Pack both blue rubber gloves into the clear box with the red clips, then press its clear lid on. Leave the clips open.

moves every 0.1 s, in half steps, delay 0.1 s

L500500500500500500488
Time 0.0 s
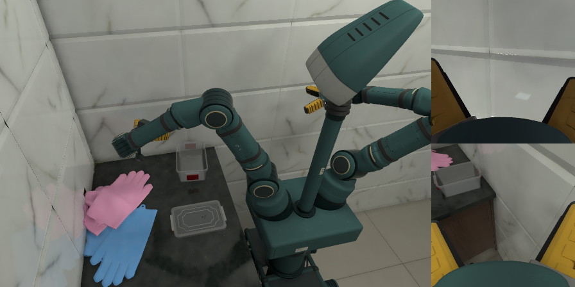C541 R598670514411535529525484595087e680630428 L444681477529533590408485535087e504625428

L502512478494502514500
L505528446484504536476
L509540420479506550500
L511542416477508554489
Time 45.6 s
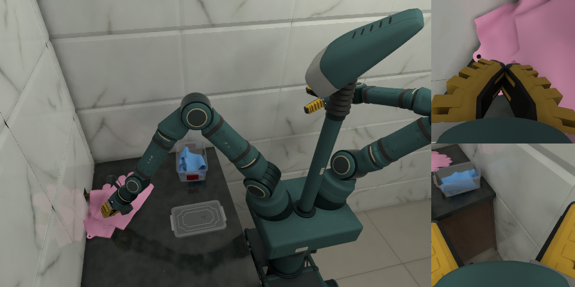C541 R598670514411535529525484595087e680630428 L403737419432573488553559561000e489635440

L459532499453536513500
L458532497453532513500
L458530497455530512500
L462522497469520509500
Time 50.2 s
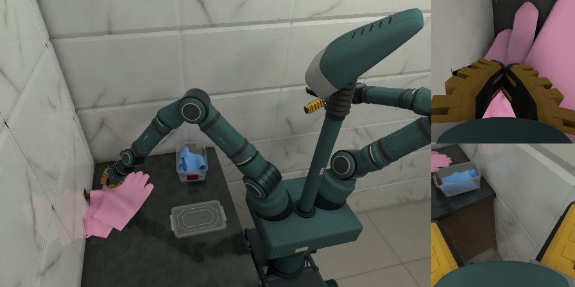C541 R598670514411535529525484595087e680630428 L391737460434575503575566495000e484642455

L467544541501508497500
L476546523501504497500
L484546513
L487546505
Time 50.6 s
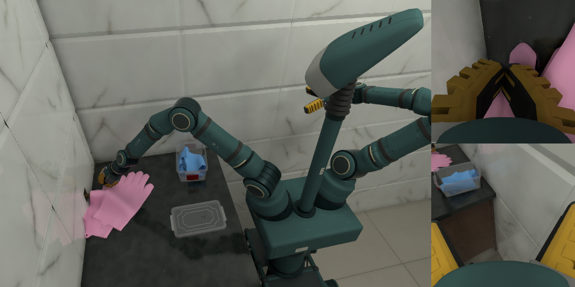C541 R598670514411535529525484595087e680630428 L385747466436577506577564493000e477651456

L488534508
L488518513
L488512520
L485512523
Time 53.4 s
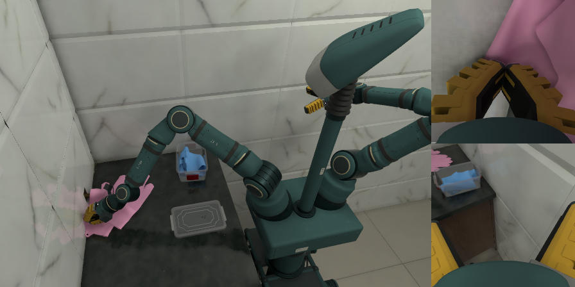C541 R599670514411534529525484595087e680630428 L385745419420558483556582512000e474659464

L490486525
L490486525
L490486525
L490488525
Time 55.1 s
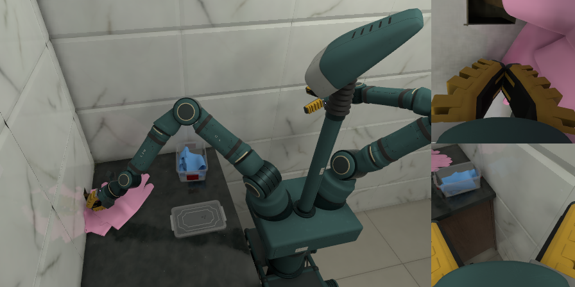C541 R598670514411535529525484595087e680630428 L386739430420558483556582512000e479655469

L562466502507500487500
L574452500510500479540
L579444500511500477537
L578444498512500476540
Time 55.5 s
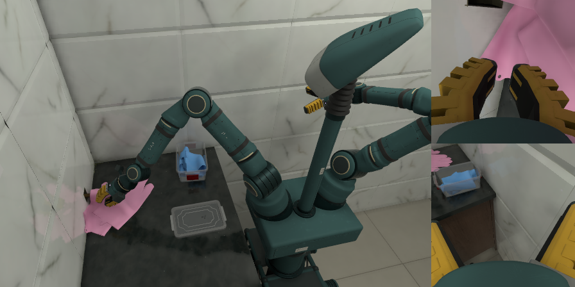C541 R598670514411535529525484595087e680630428 L402729430428568487566573517040e492636458

L560458499510500479526
L541472497506500486500
L530480501503500489500
L528482502504500491500
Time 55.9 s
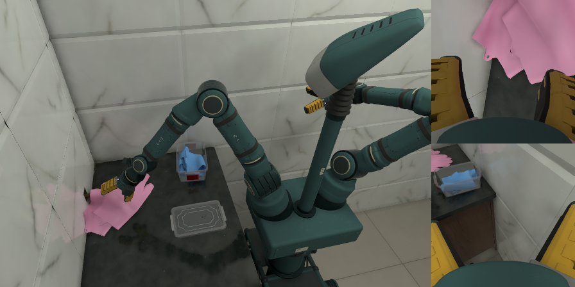C541 R598670514411535529525484595087e680630428 L412722430436576491574565520068e503626444

L527478500504500491500
L526480498503500492519
L522484500503500492500
L519488502
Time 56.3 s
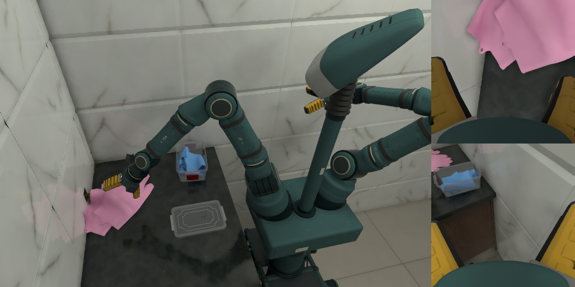C541 R598670514411535529525484595087e680630428 L417719430440579492577560522087e507623437

L516490501502500495500
L515490499502500495500
L515490499504500494500
L517488498502500495500
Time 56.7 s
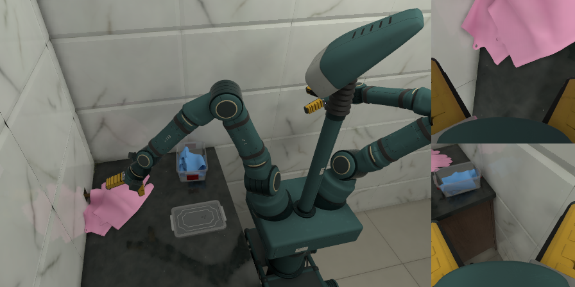C541 R598670514411535529525484595087e680630428 L420717430443582494579557523087e511621434

L518488500502500495500
L518488500502500495500
L516488501504500494500
L511490499
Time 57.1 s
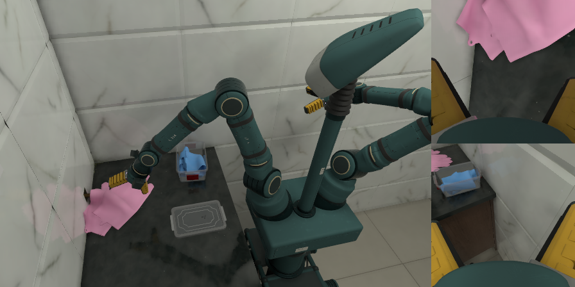C541 R598670514411535529525484595087e680630428 L424714430447584495582553524087e516619435

hold
L502500499
hold
hold
hold
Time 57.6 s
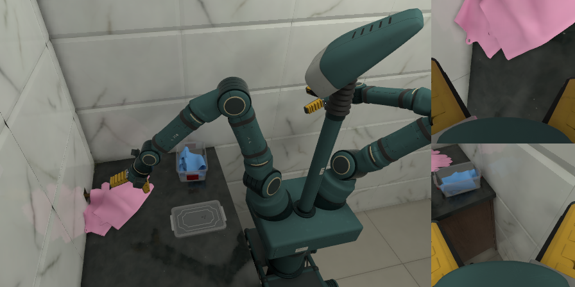C541 R598670514411535529525484595087e680630428 L425713430447585496582552524087e517619435

R458514497510486484489 L530486532489524497500e531490529
R414530495518474469478 L559474562477548494500e564484550
R392540495522466460500 L576466582470560493500e583482561
R394538491522466460468 L575468581470560490500e584488554
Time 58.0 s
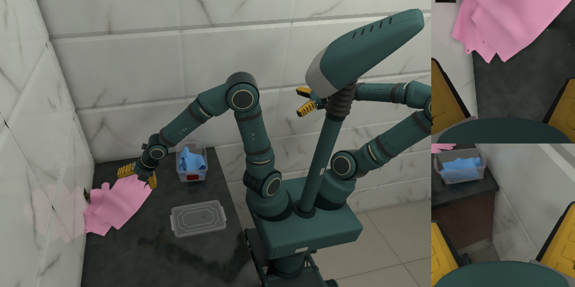C541 R587674514414545522511474596087e677626435 L433710438449586498586551500087e523617440

R396536481523466461500 L573468573470560490500
R397538474523464461500 L574468574473562491500
R400540471520460465500 L576466578474564493500
R404540466516460469500 L575468576474562493500
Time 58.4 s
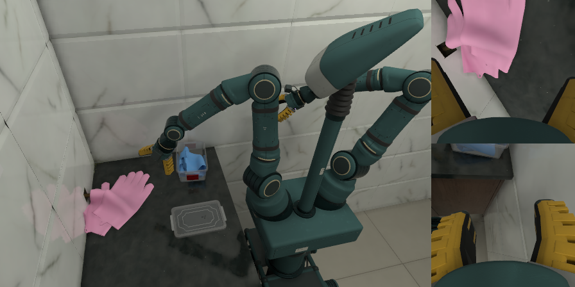C541 R566682510425566510477461589056e666619455 L448703454453588501578542454087e540615448

R406540456514458470500 L574468574474562493500
R409540450514458470500 L572468575475562495500
R411542445512456471500 L575468576477562494500
R415544440512456471500 L575468576478564496500
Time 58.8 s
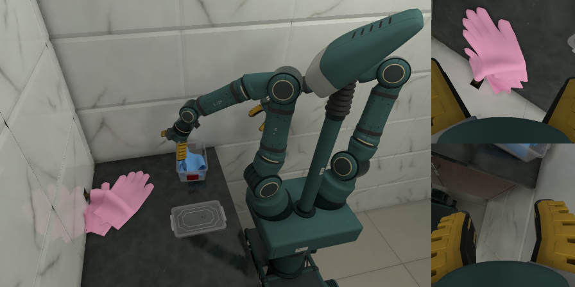C541 R546691501441580497443461573056e651618475 L464696470458591505550528418087e556615446

R420544435508458476500 L575466576478564496500
R422542432503458480500 L568468571479560498500
R426542426502458481500 L546478546486540498500
R429542424502458481500 L519492519
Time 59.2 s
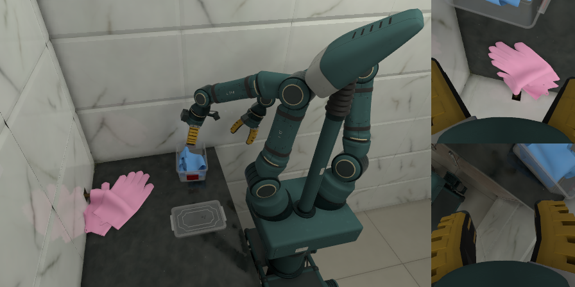C541 R528701485461590484416472546056e624622489 L479689485462592508510512401087e565616439

R433542422500458482500 L501500502
R434542419500458482500
R438540419499462485500
R440542414497462486500
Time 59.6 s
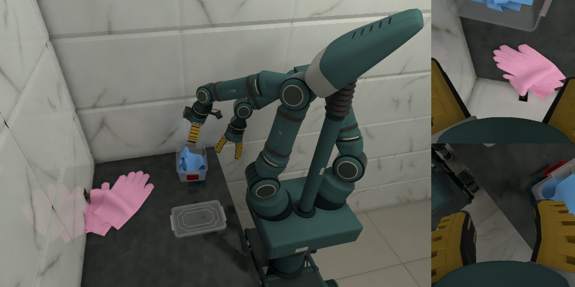C541 R516709471477594476404482522056e607627492 L479689485463593508509512401087e565616439

R442542413494462488500
R447540415490466489500
R449538414491466491500
R451538408491466491500
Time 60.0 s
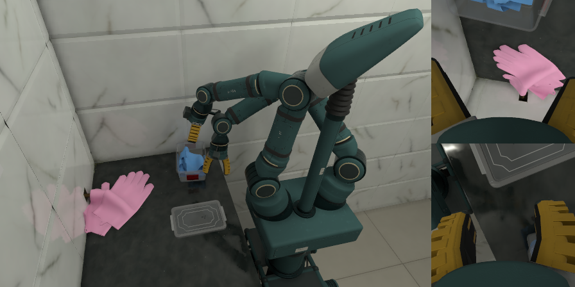C541 R504717453493594467400492497056e585637490 L479689485463593508509512401087e565616439

R450540407491466491500
R450542407490466489500
R452540410490468489500
R454538415491470491500
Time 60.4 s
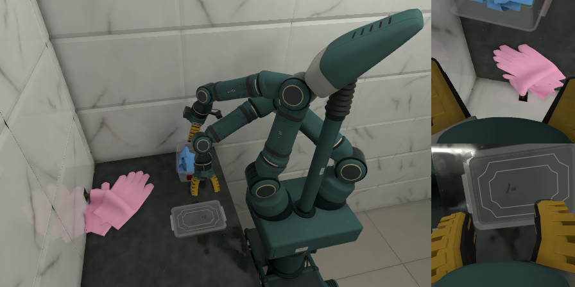C541 R494725434509592461404498473056e566652482 L479689485463593508509512401087e565616439

R471524443493480495500
R489510479497492499500
hold
L501500502
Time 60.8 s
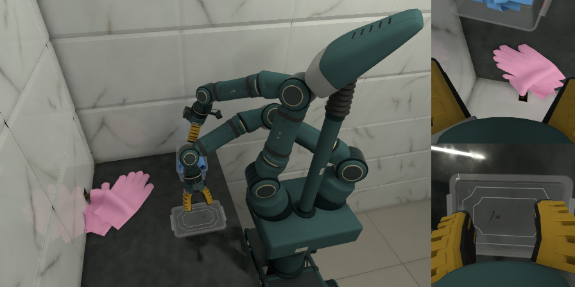C541 R489730424517590460408500461056e556663473 L479689485463593508509512401087e565616439

R500504500
R498534496e492518506
R500564496
R502582495
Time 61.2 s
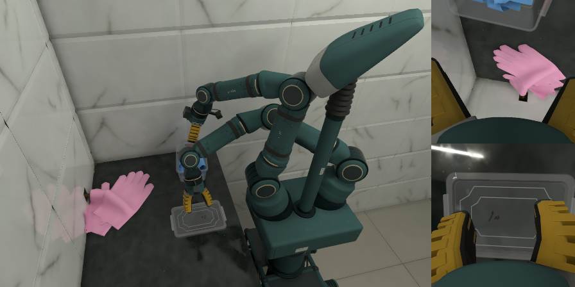C541 R489736423517590460408500461056e554666474 L479689485463593508509512401087e564615439

R501578493
R500562496
R504548503500504500500
R520526521500522500500
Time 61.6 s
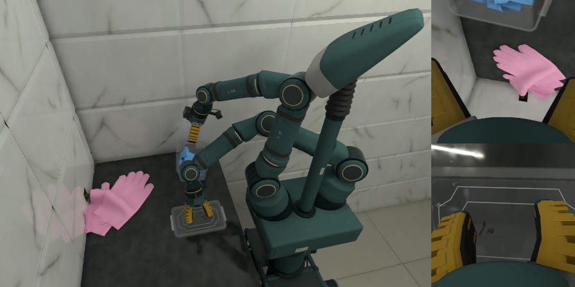C541 R489749423517590460408500462056e552672474 L479689485463593508509512401087e564616439

R541510540500542500500
R552504554500554500500
R555504555500556500500
R552504554499556498500e554442544
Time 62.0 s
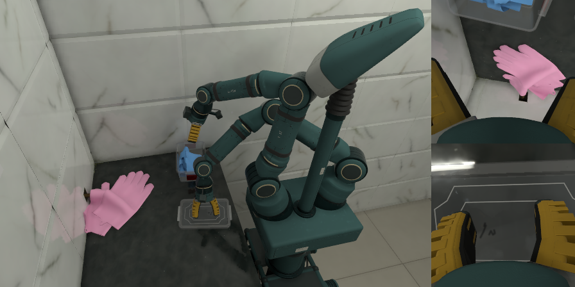C541 R496750430504590456401499490056e558664481 L479689485463593508509512401087e564615439

R554504553499556498500e552446536
R555504555501556497500e552448527
R555504555502556499500e551448516
R552504552500554500500e549452508
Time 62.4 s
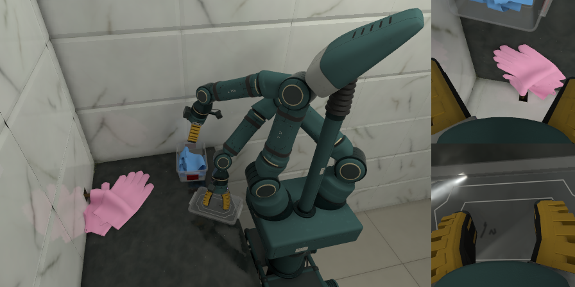C541 R508750442485590459406499533056e572649489 L479689485463593508509512401087e564615439

R551504552499554498500e547456503
R537504537499538498500
R520500521502518499500
R512472514
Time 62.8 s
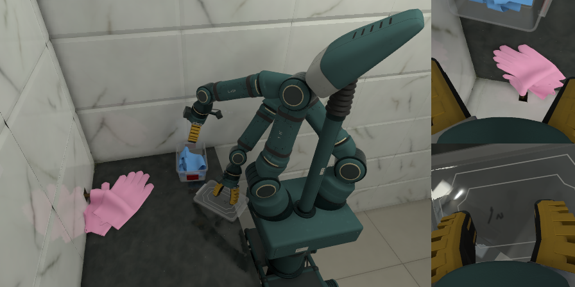C541 R515750449474590464418500557056e578643490 L479689485463593508509512401087e564616439

R511444517499496503495
R521440536495482516500
R530462559491468527492
R536476574491460531500
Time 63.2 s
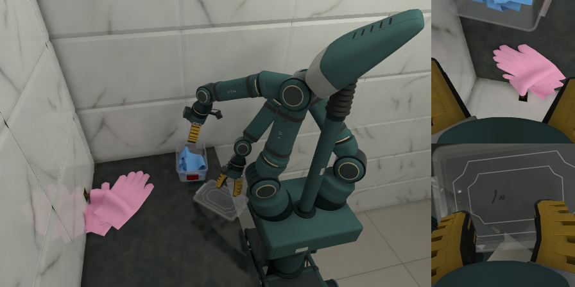C541 R519741455471587461414495551056e587639494 L479689485463593508509512401087e565616439

R537482577490458534500
R539486568492460533495
R538492561493460535493
R525498536499462534500
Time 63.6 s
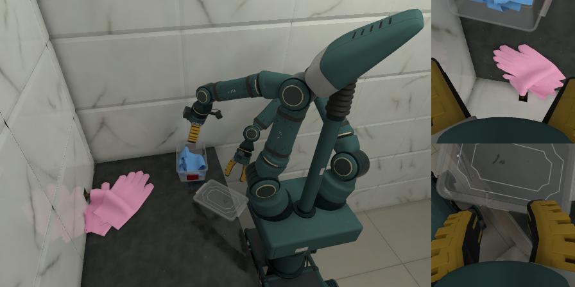C541 R527737470465577447407475525044e605648519 L479689485463593508509512401087e564616439

R513504516506464538497e543560557
R506506504509466540500e532556544
R506506504511466539497
R508508503511466539500
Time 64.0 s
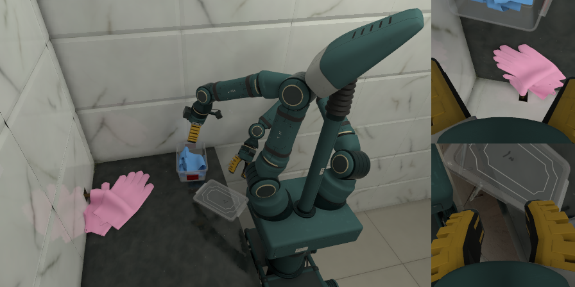C541 R530738474459568440416447496041e617663533 L479689485463593508509512401087e564616439

R507508501510468537496
R508510498509468540500
R507510501509468540497
R507510501511466539500
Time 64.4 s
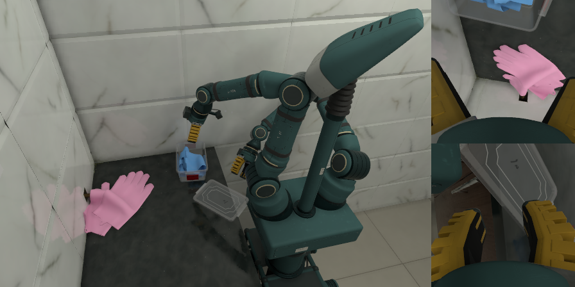C541 R531740473456562435434429477038e621672538 L479689485463593508509512401087e564616439

R507510501511466539496e527580527
R508510498511466539500e525586523
R509510500510470537500
R504506500506482524500
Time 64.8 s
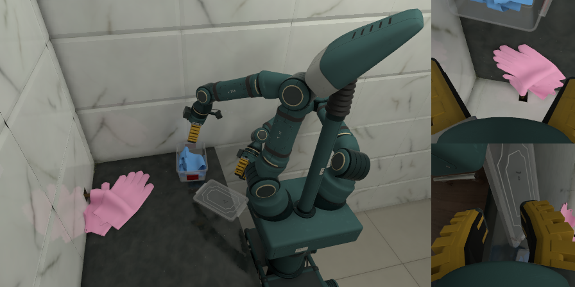C541 R533742474456554429468416456035e628692544 L479689485463593508509512401087e564616439

hold
R500500500500498500500
hold
hold
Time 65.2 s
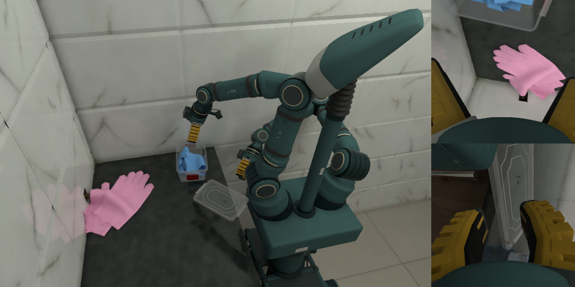C541 R533742474456553427473415455035e628694545 L479689485463593508509512401087e565616439

R471500474504500498500
R440500450507500496500
R425498437510500493500
R425498442508502494500
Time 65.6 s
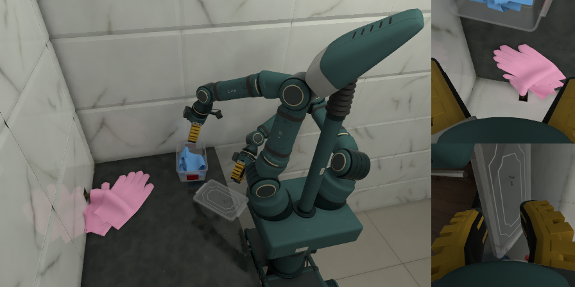C541 R524742465458557429471418451035e613688541 L479689485463593508509512401087e565616439

R427498441509502495500
R426498439509500495500
R431504443509500495500
R442514453506502495500
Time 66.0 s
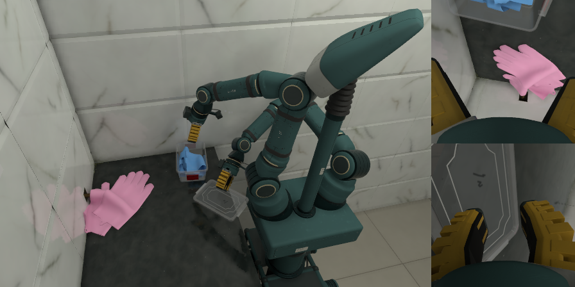C541 R509742453460562433468422446035e592679531 L479689485463593508509512401087e565616439

R466526473505502497500
R488532490e478518491
R508524503e502518508
R517518507e510510511
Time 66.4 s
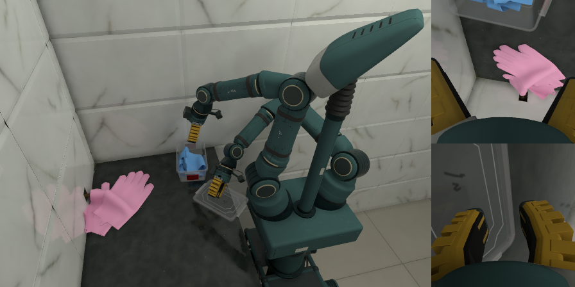C541 R504746450460564435467424445033e586680527 L479689485463593508509512401087e565616439

R523516506e514500509
R528514506e516500510
R531512504e516500510
R532512506e520500512
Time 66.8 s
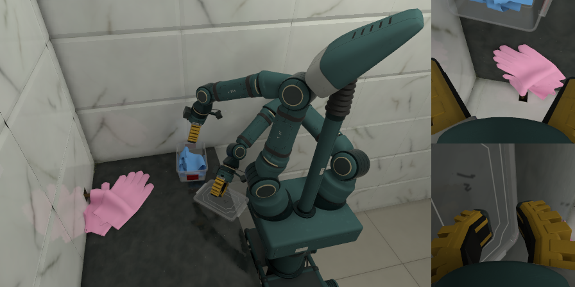C541 R508746451459564435468423445029e589679529 L479689485463593508509512401087e564616439

R531512509e519498511
R530512510e519498511
R523510506e513500507
R516508505e510500506
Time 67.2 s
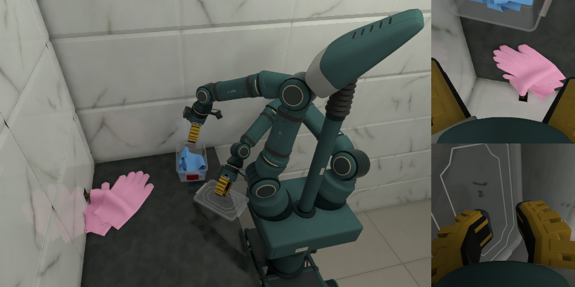C541 R511746452459564435468423445028e591679530 L479689485463593508509512401087e564616439

R515490508e513492504
R520472517498500496500e531486511
R535472538496500500500
R551484555491500505500
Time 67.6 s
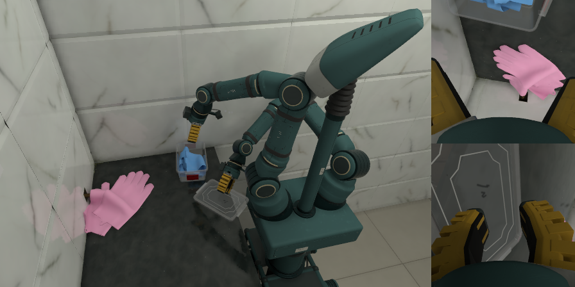C541 R514743454460564434467423446035e595677532 L479689485463593508509512401087e564616439

R561496566489500505500
R561502567488500506500
R561504566488498506500
R556504561489498505500
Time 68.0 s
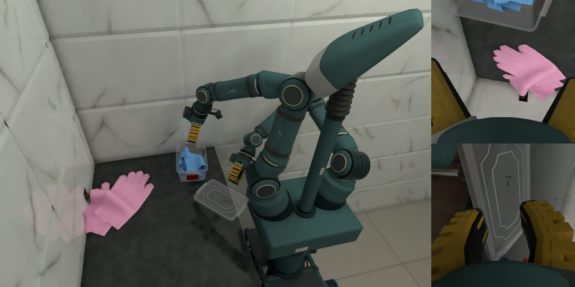C541 R526742468457557430470418452035e614685541 L479689485463593508509512401087e564616439

R536502540
R512500514496500502500
hold
R499500498500500500500
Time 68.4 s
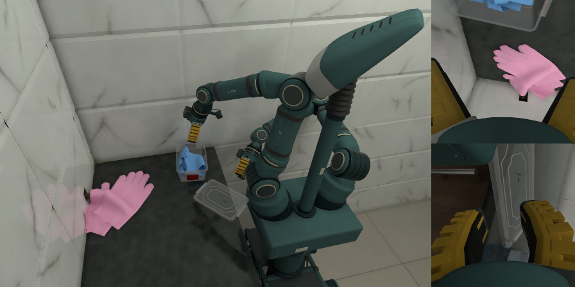C541 R533742475456553427473415455035e628694545 L479689485463593508509512401087e564616439

hold
R499504498498498501500
R498516492486492507500
R499528485472484512500
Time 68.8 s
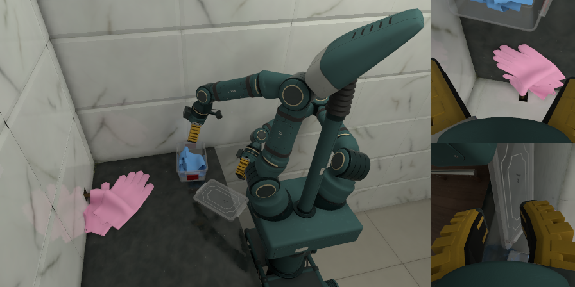C541 R532743474457550425475413457035e628699545 L479689485463593508509512401087e565616439

R501536479463480516500e510668493
R499534476463480516500e504664478
R498534474463480516500
R496534475465480516500
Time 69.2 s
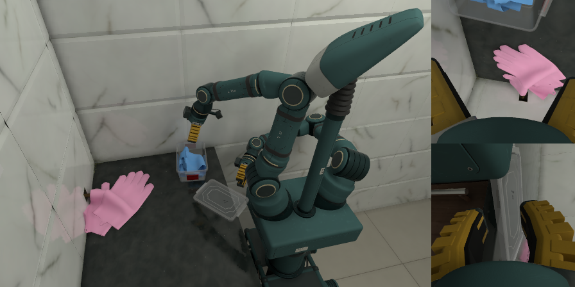C541 R532750470463527411489404476035e629725544 L479689485463593508509512401087e564616439

R494524471475488513500e484572472
R492512466488496506500e478518491
R489504461492498502500e473494500
R487502462494500501500e470492499
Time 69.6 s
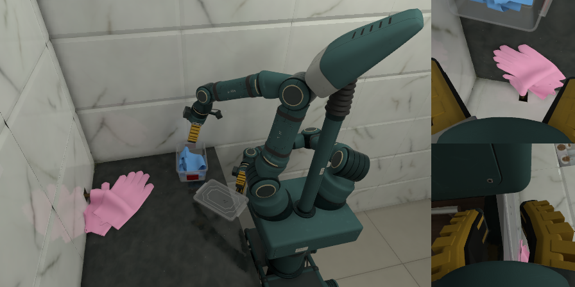C541 R531754462469509405497400492035e625741538 L479689485463593508509512401087e565616439

R485502463494500501500e473500496
R489502465495500503465e475504495
R493502477
hold
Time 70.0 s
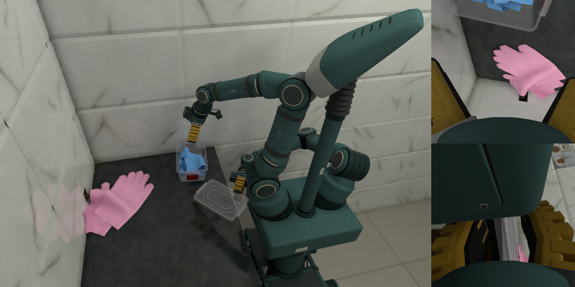C541 R529754456469505405499400495035e621741537 L479689485463593508509512401087e564616439

R500500500
hold
hold
hold
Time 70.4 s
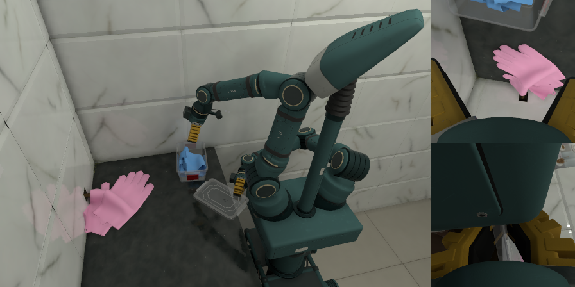C541 R528754455469505405499400495001e620741537 L479689485463593508509512401087e565616439

hold
R498480496505500513500
R495460494512500528500
R495442494517498534500
R493436495520500530500
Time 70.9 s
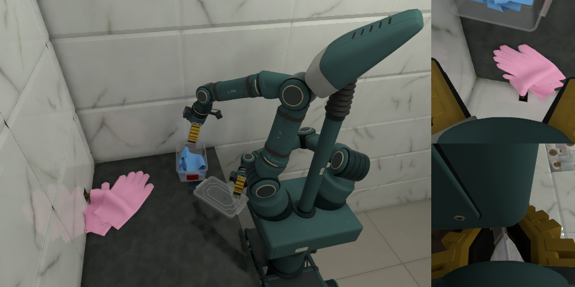C541 R528750455468506405508401491001e619740538 L479689485463593508509512401087e565616439

R484428504510510515500
R472422512497522499500
R464420521487528488500
R457426526486532485500
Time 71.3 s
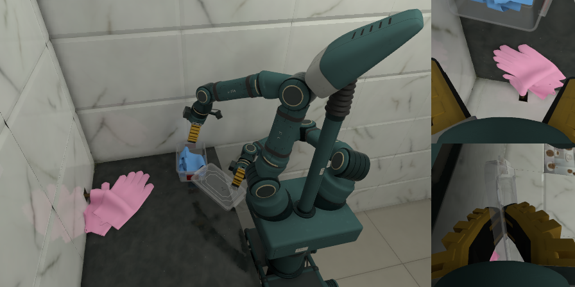C541 R523734456459509409517403483001e617727542 L479689485463593508509512401087e565616439

R456446536486534487500
R453464544488536490500
R452478551492538493500
R450484555492538493500
